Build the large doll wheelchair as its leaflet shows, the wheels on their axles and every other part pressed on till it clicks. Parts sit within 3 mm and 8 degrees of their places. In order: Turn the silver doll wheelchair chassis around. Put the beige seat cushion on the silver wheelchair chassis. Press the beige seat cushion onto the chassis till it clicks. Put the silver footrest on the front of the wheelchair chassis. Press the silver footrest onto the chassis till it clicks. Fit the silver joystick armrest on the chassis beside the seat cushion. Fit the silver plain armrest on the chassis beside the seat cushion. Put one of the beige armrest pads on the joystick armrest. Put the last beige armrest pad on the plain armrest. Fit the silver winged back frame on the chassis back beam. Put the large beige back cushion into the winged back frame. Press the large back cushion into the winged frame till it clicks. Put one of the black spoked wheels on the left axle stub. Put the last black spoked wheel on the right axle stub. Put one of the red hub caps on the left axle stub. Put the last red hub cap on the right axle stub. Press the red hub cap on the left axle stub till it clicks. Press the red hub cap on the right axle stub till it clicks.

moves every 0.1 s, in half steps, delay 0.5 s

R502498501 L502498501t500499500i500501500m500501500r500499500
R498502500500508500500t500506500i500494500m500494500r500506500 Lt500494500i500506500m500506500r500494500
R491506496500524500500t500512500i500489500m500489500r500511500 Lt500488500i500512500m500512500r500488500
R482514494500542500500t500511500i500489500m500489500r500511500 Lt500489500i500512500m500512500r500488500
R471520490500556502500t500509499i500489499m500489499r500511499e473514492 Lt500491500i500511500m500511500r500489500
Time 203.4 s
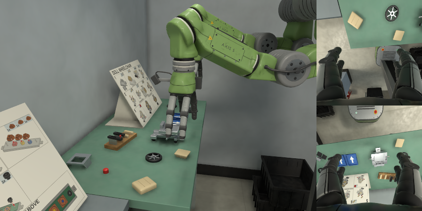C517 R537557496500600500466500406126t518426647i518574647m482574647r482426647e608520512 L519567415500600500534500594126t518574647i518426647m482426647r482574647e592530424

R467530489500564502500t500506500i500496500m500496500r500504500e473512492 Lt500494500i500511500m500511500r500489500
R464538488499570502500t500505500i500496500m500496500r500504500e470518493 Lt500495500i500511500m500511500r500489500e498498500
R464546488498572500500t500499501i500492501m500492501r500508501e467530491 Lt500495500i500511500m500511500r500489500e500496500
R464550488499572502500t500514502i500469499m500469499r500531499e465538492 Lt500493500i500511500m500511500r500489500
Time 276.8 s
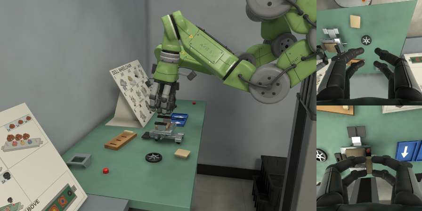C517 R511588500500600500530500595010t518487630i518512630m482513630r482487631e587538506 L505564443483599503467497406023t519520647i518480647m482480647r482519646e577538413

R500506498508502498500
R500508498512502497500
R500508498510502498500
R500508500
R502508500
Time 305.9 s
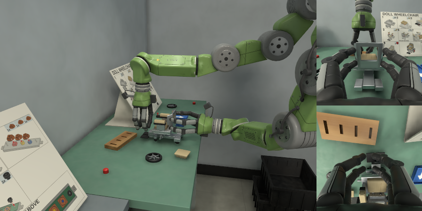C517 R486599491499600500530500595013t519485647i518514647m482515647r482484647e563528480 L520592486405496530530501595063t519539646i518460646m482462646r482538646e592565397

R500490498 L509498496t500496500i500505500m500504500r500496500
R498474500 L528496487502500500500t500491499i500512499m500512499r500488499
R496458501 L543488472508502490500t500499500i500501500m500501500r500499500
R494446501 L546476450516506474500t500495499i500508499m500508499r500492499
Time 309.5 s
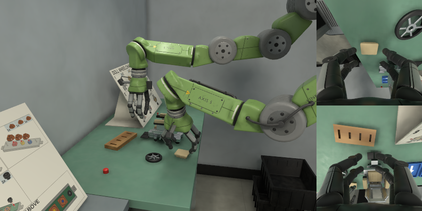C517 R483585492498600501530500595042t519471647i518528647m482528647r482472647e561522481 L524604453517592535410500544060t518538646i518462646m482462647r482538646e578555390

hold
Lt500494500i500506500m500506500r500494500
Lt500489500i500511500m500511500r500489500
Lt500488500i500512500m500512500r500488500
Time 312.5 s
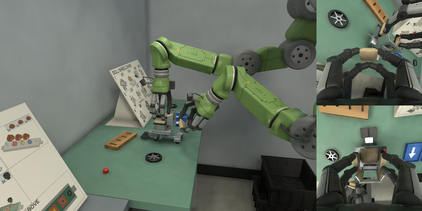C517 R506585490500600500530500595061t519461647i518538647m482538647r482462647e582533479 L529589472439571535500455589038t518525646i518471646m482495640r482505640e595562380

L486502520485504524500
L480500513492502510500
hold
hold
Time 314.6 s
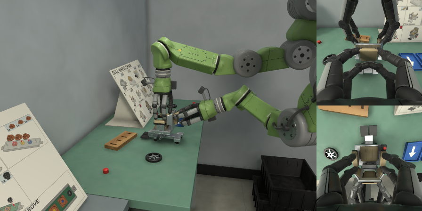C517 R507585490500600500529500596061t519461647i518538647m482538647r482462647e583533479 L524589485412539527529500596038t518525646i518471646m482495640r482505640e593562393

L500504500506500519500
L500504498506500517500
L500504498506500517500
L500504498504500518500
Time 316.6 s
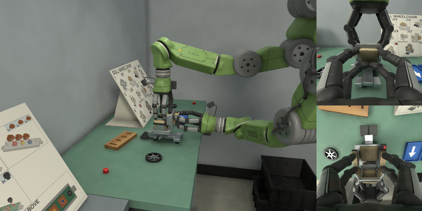C517 R507585490500600500529500596061t519461647i518538647m482538647r482462647e583534479 L522591486405496529529501596038t518525646i518471646m482495640r482505640e593563398

Lt500501500i500490499
Lt500496501i500496499
hold
Lt500498500
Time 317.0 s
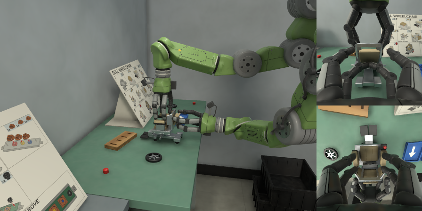C517 R507585490500600500529500596061t519461647i518538647m482539647r482462647e583534479 L522591486405496529529501596083t518554647i518455648m482495640r482505640e593563398

hold
hold
hold
L505494497e501514494
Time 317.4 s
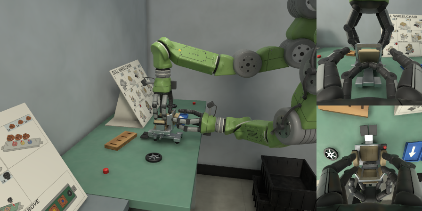C517 R507585490500600500529500596061t519461647i518538647m482539647r482462647e583534479 L522591486405496529529501596093t518555647i518446647m482495640r482505640e593563398

L507488494
L507478494
L503472495
L501478496
L498484499
R505498497 L494490499
R507498496 L492494502
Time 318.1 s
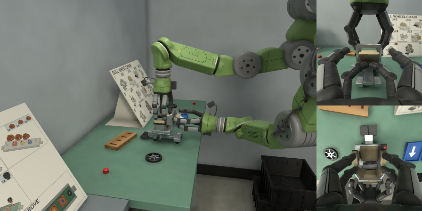C517 R507585490500600500529500596061t519461647i518538647m482539647r482462647e583535479 L523589486405496529529501596092t518554646i518446647m482495640r482505640e593565395

R509498496 L492498502
R511500495 L490498502
R515500492 L486498503
R515502492 L484500504
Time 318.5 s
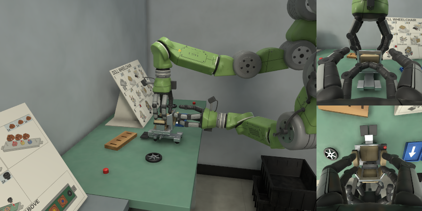C517 R507585490500600500529500596061t519461647i518538647m482539647r482462647e583534479 L523586485405496529529501596092t518554646i518446647m482495640r482505640e593564394

R515504492m500499499r500500499
L486500501
R507506494 L492500500
R501504496 L500500498
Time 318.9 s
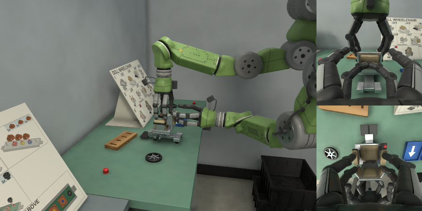C517 R508585490499600500529500596061t519461647i518538647m482539647r482462647e584535478 L522585486405496530530501596092t518554646i518446647m482495640r482505640e593564395

R495504497 L507500496
R494502499m500499500 L513500493
R494498501
R498496500m500500501 L505498497
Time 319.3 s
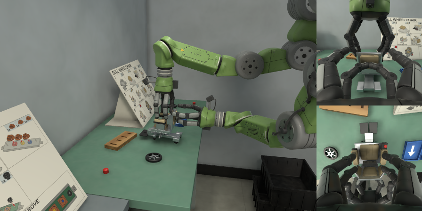C517 R509584490499600501529500596061t519461647i518538647m482539646r482462646e585535478 L522585486405496530530501596092t518554646i518446647m482495639r482505639e593564395

hold
hold
hold
R490494502 L523490493t500488500i500512500m500498500r500502500
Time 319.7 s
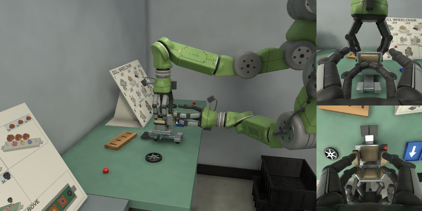C517 R507585490500600500529500596061t519461647i518538647m482538646r482462646e583535478 L523585485405496529529501596092t518554646i518446647m482495640r482505640e593564394

R479482505 L543478482502498500500t500489500i500511499m500461506r500539506
R482462504 L547470456501492498500i500509500m500461506
R494446501 L538468432501482494500
R501446498 L521472403501468487500
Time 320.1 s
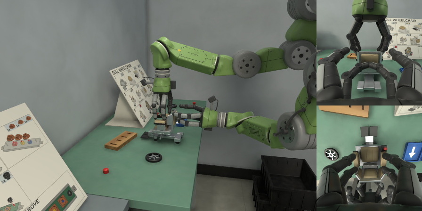C517 R507585490500600500529500596061t519461647i518538647m482538647r482462646e582534479 L523585485405496529529501596092t518554646i518446647m482495640r482505640e593564394

R501454498 L500480385502456483500r500504500
R501474498 L467500386503446479500m500499500
L438520399502438475500
L413540426502436475500r500499500
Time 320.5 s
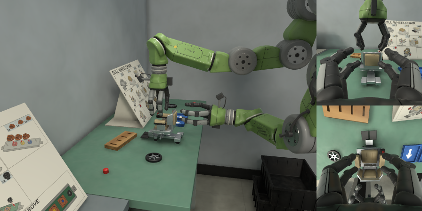C517 R504580491500600500529500596061t519461647i518538647m482538647r482462646e579531479 L530581479404497526526500597071t518543647i518456646m482464647r482536647e595565389

R500498502 L400554451503440479500
L397562481502450483500
R502498500 L402564500503460485500
L422550510502472489500
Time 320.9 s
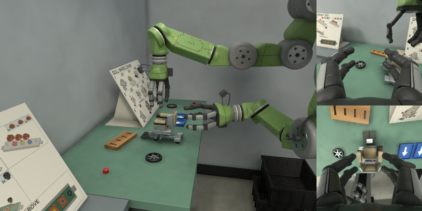C517 R504573491500600500529500596061t519461647i518538647m482538647r482462646e578527479 L528579456401510496495497600070t518543646i518457647m482456646r482544646e595564382

L446534508503482493500
L474516502501492496500
L491504498
hold
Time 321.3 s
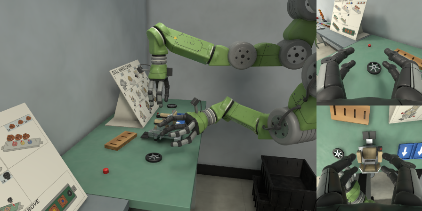C517 R503573491500600500529500596061t519461647i518538647m482538647r482462646e578527479 L508591447412523459458499591070t518543646i518457647m482457646r482543646e589562398

hold
L500516500502498500500
L500532500502496500500
L500540500
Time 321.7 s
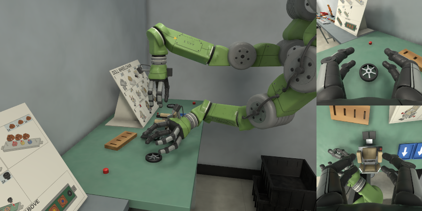C517 R503573491500600500529500596061t519461647i518538647m482538647r482462646e578527479 L498597449418527450448500585070t518543646i518457647m482457646r482543646e580557413

L502536500
L501526498
L503518497
L501510498
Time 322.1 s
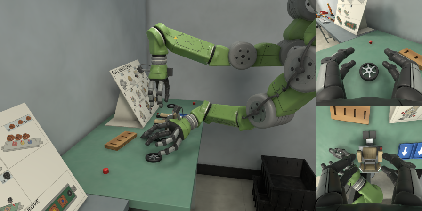C517 R504573491500600500529500596061t519461647i518538647m482538647r482462646e578527479 L498601449419527449447500585070t518543646i518457647m482457646r482543646e579557415

hold
hold
Lm500501500
Lt500497500i500503500m500503500r500497500
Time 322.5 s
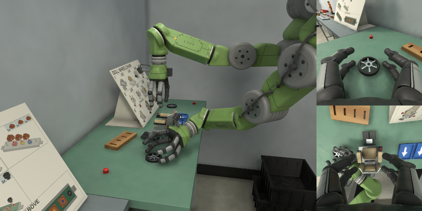C517 R504573491500600500529500596061t519461647i518538647m482538647r482462646e578527479 L498607449419527449446500584070t518543646i518457647m482457646r482543646e578556418

Lt500495500i500508500m500509500r500495500
Lt500495500i500510500m500511500r500495500
Lt500495500i500505500m500505500r500495500
Lt500495500i500504500m500505500r500495500
Lt500495500m500504500r500495500
Lt500499500m500501500r500499500
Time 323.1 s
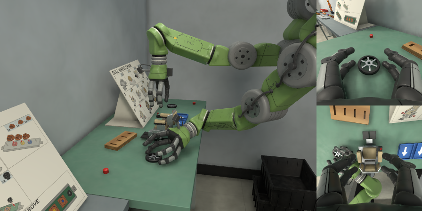C517 R504573491500600500529500596061t519461647i518538647m482538647r482462646e578527479 L498607449419528449446500584068t518542646i518458647m482457646r482542646e578555418

Lt500497499i500506498m500507499r500494499
R503498503502500500500 L503496497502498500500t500494499i500511498m500512498r500489498
R507500523509506504500 L505478497503498497500t500492498i500513497m500515497r500486497
R512502551516514509500 L513456493511498495500t500494499r500487498
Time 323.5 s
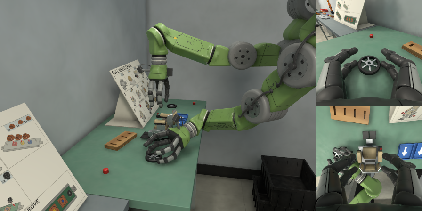C517 R504573491500600500529500596061t519461647i518538647m482538647r482462646e578527479 L498607449419528449447500584054t518535647i518465647m482463647r482538647e578555418

R519504580526522513500 L537442481529498485500t500504501i500492501m500503500r500497500
R522504604534526515500 L558440468547496475500r500496501
R524508613537528518500 L557448470560492468500i500489502m500504500
R525514617538530522500 L543460482564488465500m500505500r500494500
R524522622538530524500 L528470496563484461500m500506500
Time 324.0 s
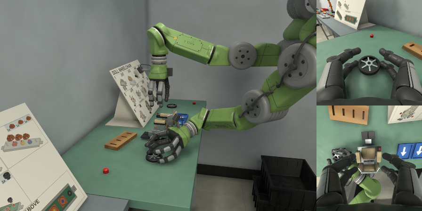C517 R504573495498600504532497595061t519461647i518538647m482538647r482462646e580528480 L499605449420530448446499584035t518528645i518477645m482465646r482536646e579557414

R522524622539528526500 L516480507560482457500r500493499
R522526622537528526500 L504490518557480454500m500507499
R524528622535526529500 L495498524554478450500m500508499r500492499
R523530618536524533500 L484506530552476449500r500492499
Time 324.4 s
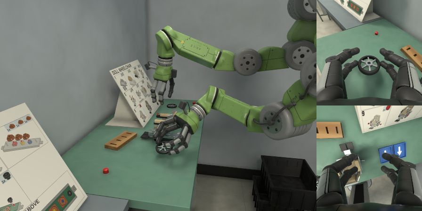C517 R508574517490596527550482585061t519461647i518538647m482538647r482462646e587536482 L509595444430560462441480579049t518532646i518468646m482464647r482536647e587560397

R523532618537522535500 L474514537549474446500m500509499r500491499
R523532618535520535500 L458526549545474444500
R523534618533518535500 L448534557539476448500m500510498r500490498
R523540618533518537500 L453536552530482460500
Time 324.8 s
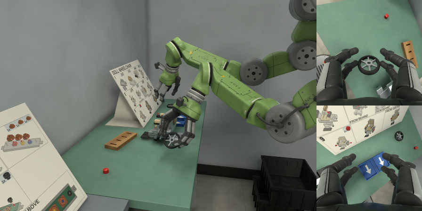C517 R512579543483583552570473566061t519461647i518538647m482538647r482462646e595546484 L513593447456589487425471560050t518533646i518467646m482464647r482536647e583557395

R523542616534516539500 L466534539520488473500m500511498
R521540610531514538500 L484534526511492485500r500489498
R521540600529510534500 L495530515505496495500m500512498
R518532576523506528500 L501518506r500488498
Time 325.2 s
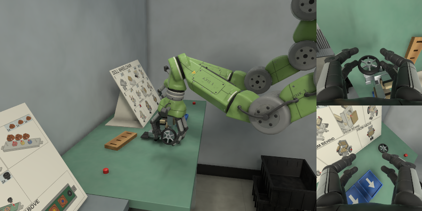C517 R516584565476566571583476550061t519461647i518538647m482538647r482462646e600552486 L509596455488599511410484540050t518533646i518467646m482464647r482536647e573553399

R512524551515502519500 L502506501m500513498
R505510523507500511500
Lm500514498r500487498
hold
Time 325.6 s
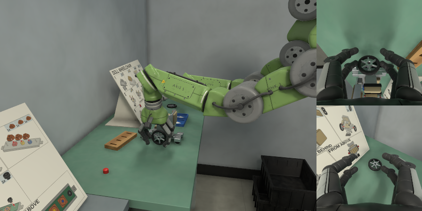C517 R520593593472539587594492534061t519461647i518538647m482538647r482462646e600557494 L501604465509596526404501529050t518533646i518467646m482464647r482535647e559548404

Lm500515497r500486498
hold
Lm500516497
Lr500485497
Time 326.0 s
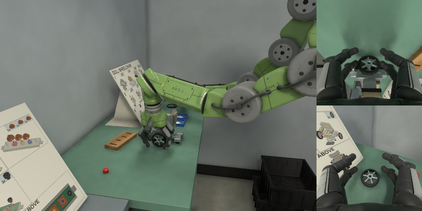C517 R522597602470528591595500532061t519461647i518538647m482538647r482462646e598557497 L501606466508596526404500529050t518533646i518467646m482464647r482535647e559549404

Lm500516497
Lr500484497
Lm500517497
Lr500483497
Lm500518496
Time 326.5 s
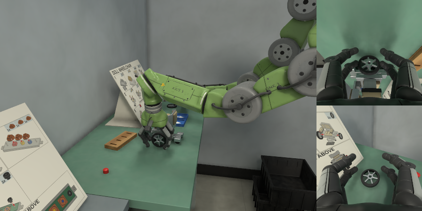C517 R522598602469528591595500532061t519461647i518538647m482538647r482462646e598557497 L501606466508596526404500529050t518533646i518467646m482465647r482535647e559549404

Lr500482497
R501496496 L503498497
Lm500519496
Lr500481496
hold
Lm500520496r500480496
Rt500496500i500505500m500505500r500495501 L502500500
L503502503
L504502507m500521495r500479495
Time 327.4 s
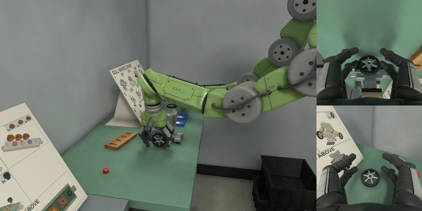C517 R522597602469528591595500532061t519461647i518538647m482538647r482462646e598557497 L502606466508596526404500529050t518533646i518467646m482465647r482535647e560549404

L504498509
Rt500499500 L504496509
L504498509m500522495r500478495
L505498511
L505498513
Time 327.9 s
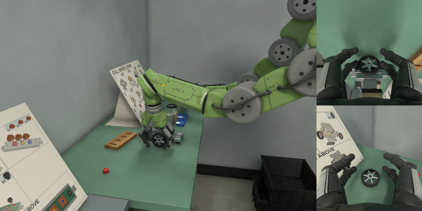C517 R522597602469528591595500532069t519458647i518542647m482542647r482457647e598557497 L502606467508596526404500529050t518533646i518467646m482465647r482535647e560549405

L508498515m500523495r500477495
L508498515
L507498511
L503498503m500524494r500476494
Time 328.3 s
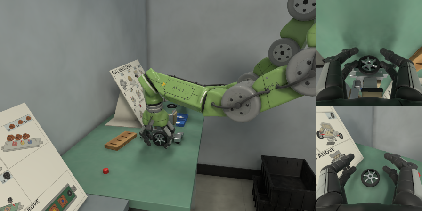C517 R522597602469528591595500532070t519457647i518543647m482543647r482457647e598557497 L502606469508596526404500529050t518533646i518467646m482465647r482535647e559548406

hold
hold
R502514500502502500500 Lt500507500i500494500m500518496r500482496
R502530500502504501500 Lt500510500i500490500m500514497r500487497
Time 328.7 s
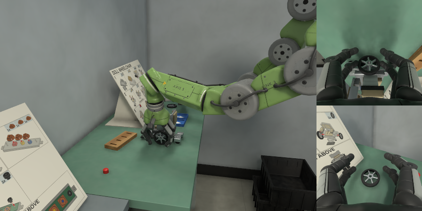C517 R522597602469528591595500532070t519457647i518543647m482543647r482457647e598557497 L504606472508596526404500529050t518533646i518467646m482465647r482535647e559548407

R501538498 Lm500512497r500488497
R501534498500502500500 Lm500511497r500489497
R503526497 Lm500509498r500491498
R503516497 Lm500508498r500492499
R501508498 Lm500507498r500494499
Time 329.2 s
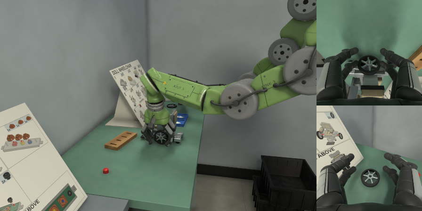C517 R522598602470528591595500531070t519457647i518543647m482543647r482457647e598557498 L504606473508596526404500529052t518534646i518466646m482465647r482535647e559548408

R501500498 Lm500506499r500495499
Lm500504499r500497499
Lm500503500r500498500
Rt500503500i500497500m500497500r500502500 Lm500502500r500499500
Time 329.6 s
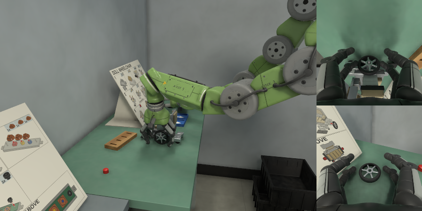C517 R522606602471527592595500530070t519457647i518543647m482543647r482457647e594556500 L504606473508596526404500529069t518542646i518457646m482464646r482535646e559548408

Rt500505500i500492500m500492500r500508500 Lm500501500r500500501
Ri500490500m500495500r500510500 Lm500499500r500501500
Rt500505500i500495500m500495500r500505500 Lm500498500r500502500
Rt500505500i500496500m500495500r500505500 Lm500497500r500502500
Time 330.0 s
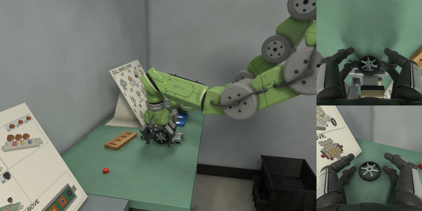C517 R522607602471527592595500530070t519457647i518543647m482543647r482457647e594555501 L504606473508596526404500529069t518542646i518457646m482464646r482537646e559548408

Rt500502500i500499500m500499500r500501500 Lm500496500r500504500
Rt500503499i500494499m500494499r500507499 Lm500495500r500504500
Rt500505499i500489498m500489498r500512498
Rt500508498i500486497m500485497r500516497 Lr500502500
Rr500515497
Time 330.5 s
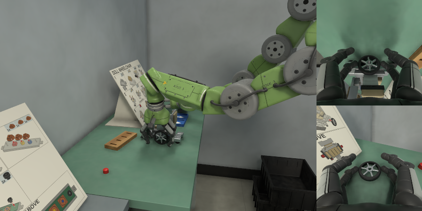C517 R522607602471527592595500530056t519463647i518535647m482538647r482463647e594555501 L504606473508596526404500529069t518542646i518457646m482462646r482538646e559548408

R503494495t500498501i500508501m500496500r500503500 L501498496
R502474489496500501500i500511502m500496500 L495490481
R501450479490502502500m500495500 L490480465
R499438453476502503500m500494500r500505499 L484468458495502505500
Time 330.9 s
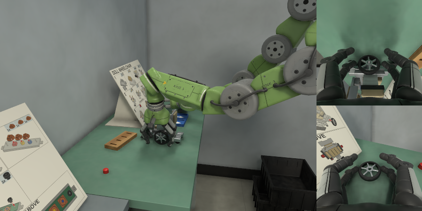C517 R522607602471527592595500530044t519468646i518528646m482536647r482465647e594555501 L504606473508596526404500529069t518542646i518457646m482458646r482542646e559548408

R498442429463502507500t500499500m500493500 L480460459489506513500
R493446409450504507500r500506499 L468458458479510523500e496500507
R492452393438506508500m500492499r500507499e505490487 L453466447465516537500e501502514
R488460378430508506500m500492499e497482486 L437474441453522546500e504504518
